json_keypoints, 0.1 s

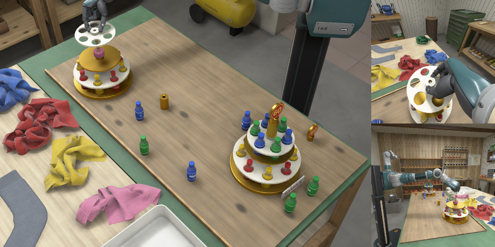R 202 -836 253, 57 2 -82, 6 -100 3, 15, tips 16 24 124, 16 63 126, 7 45 62, -10 43 56, -22 42 51. Base. Camera 1482 -382 1193, -67 -7 -74, -10 100 0
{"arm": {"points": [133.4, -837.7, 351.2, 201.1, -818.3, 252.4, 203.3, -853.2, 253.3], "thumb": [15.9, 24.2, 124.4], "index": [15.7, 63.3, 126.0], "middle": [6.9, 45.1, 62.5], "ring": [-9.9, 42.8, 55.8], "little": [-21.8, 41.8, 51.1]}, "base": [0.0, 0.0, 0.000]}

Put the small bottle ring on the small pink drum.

{"arm": {"points": [133.5, -838.0, 328.6, 201.7, -825.9, 230.0, 203.1, -846.3, 230.6], "thumb": [17.6, 41.3, 119.9], "index": [18.1, 46.2, 120.6], "middle": [6.9, 45.2, 62.4], "ring": [-10.0, 43.1, 55.6], "little": [-21.5, 41.9, 51.3]}, "base": [0.0, -0.1, 0.000]}
